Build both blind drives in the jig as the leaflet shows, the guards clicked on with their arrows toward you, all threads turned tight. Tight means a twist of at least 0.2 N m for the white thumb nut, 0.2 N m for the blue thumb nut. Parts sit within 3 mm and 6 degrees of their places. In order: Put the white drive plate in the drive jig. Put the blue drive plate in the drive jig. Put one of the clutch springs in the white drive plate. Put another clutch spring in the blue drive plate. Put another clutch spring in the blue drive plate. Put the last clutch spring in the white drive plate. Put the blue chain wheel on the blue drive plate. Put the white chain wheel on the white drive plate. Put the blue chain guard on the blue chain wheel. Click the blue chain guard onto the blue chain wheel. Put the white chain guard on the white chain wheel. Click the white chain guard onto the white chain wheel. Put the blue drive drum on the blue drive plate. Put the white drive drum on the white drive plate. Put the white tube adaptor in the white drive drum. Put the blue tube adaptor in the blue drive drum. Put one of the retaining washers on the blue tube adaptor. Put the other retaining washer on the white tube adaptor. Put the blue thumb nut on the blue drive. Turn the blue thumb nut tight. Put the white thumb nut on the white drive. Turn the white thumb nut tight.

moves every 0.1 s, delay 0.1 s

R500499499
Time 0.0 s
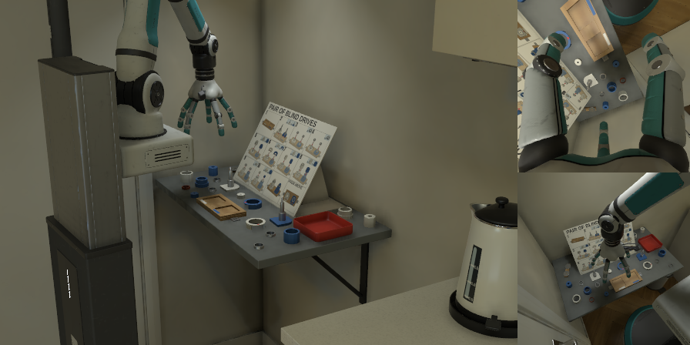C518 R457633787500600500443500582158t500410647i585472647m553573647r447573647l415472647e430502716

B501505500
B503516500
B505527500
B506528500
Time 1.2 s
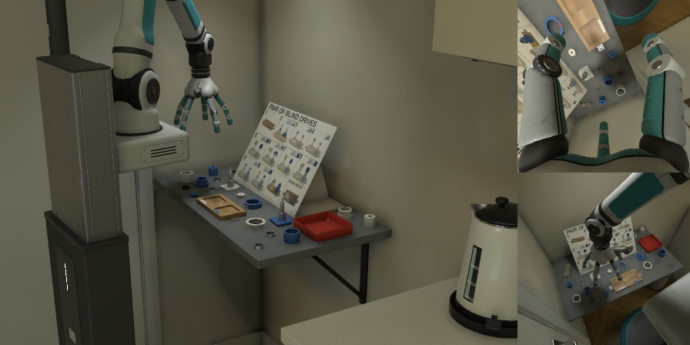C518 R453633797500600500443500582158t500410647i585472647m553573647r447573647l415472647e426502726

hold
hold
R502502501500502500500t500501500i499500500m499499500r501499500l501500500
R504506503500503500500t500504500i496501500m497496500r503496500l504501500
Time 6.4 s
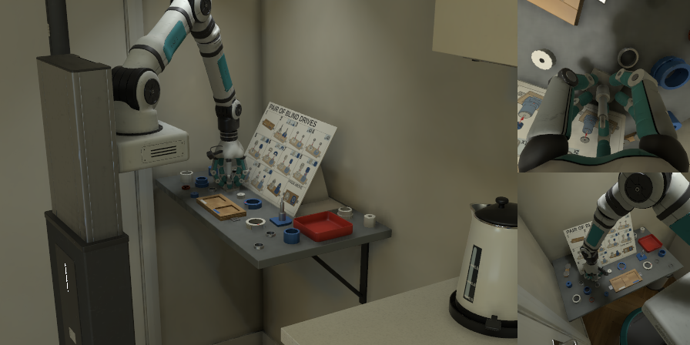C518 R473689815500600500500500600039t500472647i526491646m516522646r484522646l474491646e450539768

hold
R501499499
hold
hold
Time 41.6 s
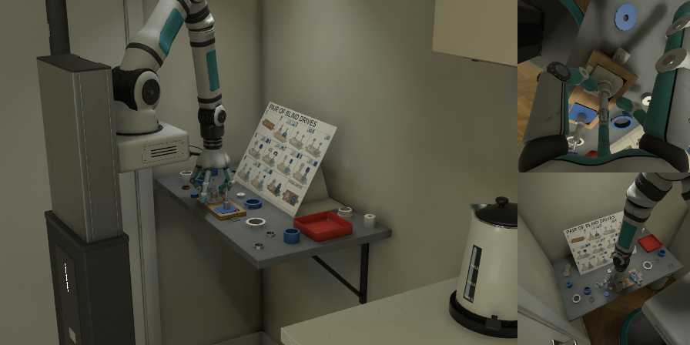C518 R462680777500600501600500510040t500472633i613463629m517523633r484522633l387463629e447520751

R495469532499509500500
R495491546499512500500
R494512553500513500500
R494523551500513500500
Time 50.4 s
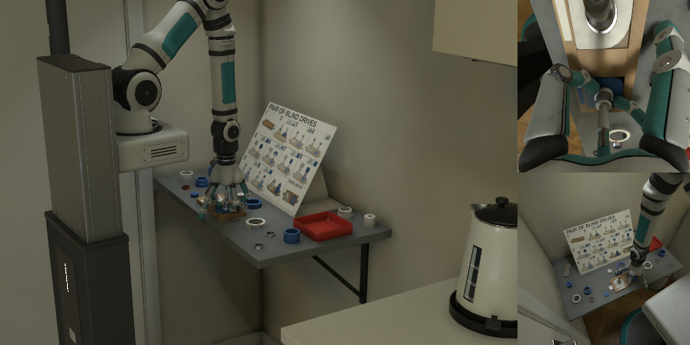C518 R473691756500600500589500454036t500473632i602467638m515521632r485520632l398467638e464527747

Ri511496492l489496491
Ri508497494
Ri505498496m500501500l497499498
R499496499r500501500
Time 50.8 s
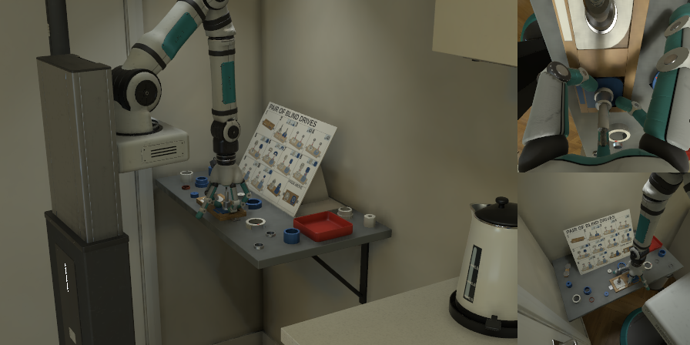C518 R473691756500600500589500454039t500472632i612463630m516522632r483522632l393465635e464527747

R499491499i501500499l496499497
R500479498l495498496
R500463498
R503451495500497500500
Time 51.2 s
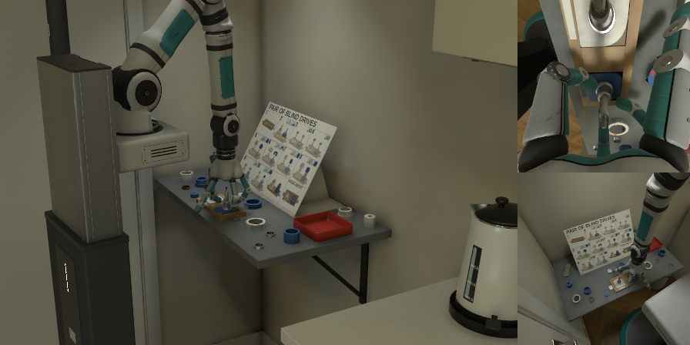C518 R473682756500600500589500454039t500472632i611464631m516523632r484523632l389464631e459520741

R508446488500492500500i502499498
R516458478500483500500
R525482468500473500500
R531501461499467500500i501500499
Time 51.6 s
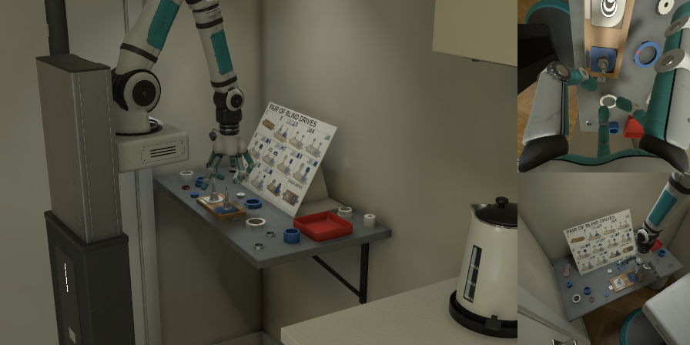C518 R479666747500600501597500477039t500472632i612463629m516523632r484523632l387463629e450508725

R533509459499465500500
R532513459500465500500
R531515458500465500500
R532515458500465499500i502499498
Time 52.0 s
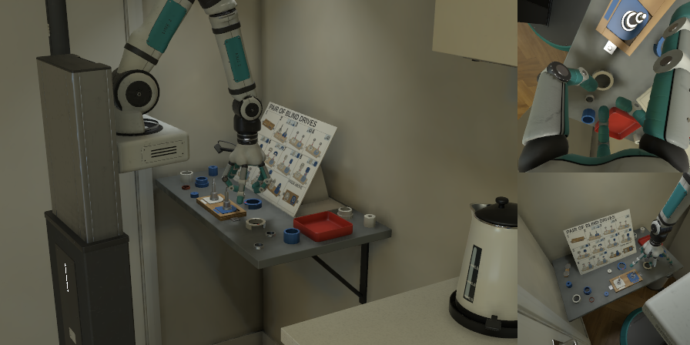C518 R493671730499600501596501528039t500472632i611464631m516523632r484523632l387463629e462512718

R531518459499466499500
R528524463499469499500
R522525471499476499500i501500499
R512521484499487499500
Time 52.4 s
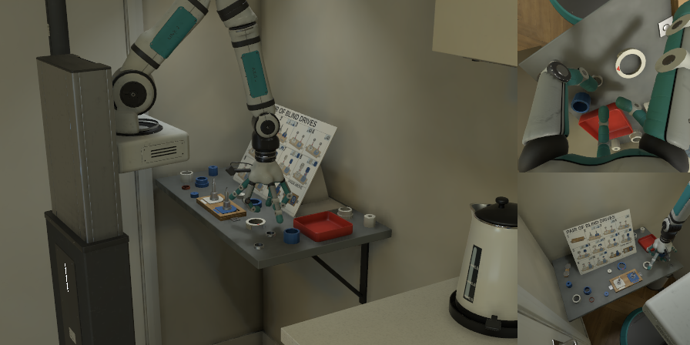C518 R505680715500600501575500566039t500472632i613463629m516523632r484523632l387463629e475520710

R503514494500495500500
R500507499
R500503499
hold
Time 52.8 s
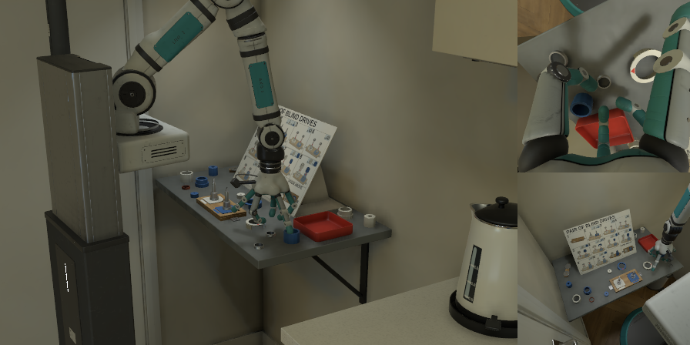C518 R506684714499600501572500570039t500472632i611464631m516523632r484523632l387463629e478524709

Ri502499498
hold
hold
Ri501500499
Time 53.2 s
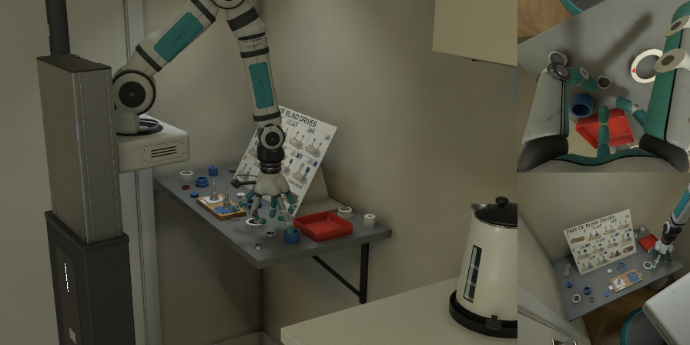C518 R506684714500600500572500569039t500472632i613463629m516523632r484523632l387463629e479524710

hold
hold
hold
hold
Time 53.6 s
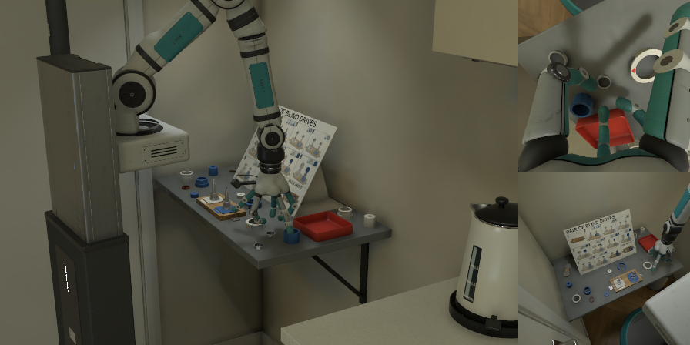C518 R506684714499600500572500569039t500472632i611464631m516523632r484523632l387463629e479524710

R498499500i502499498
hold
hold
R499500499i501500499
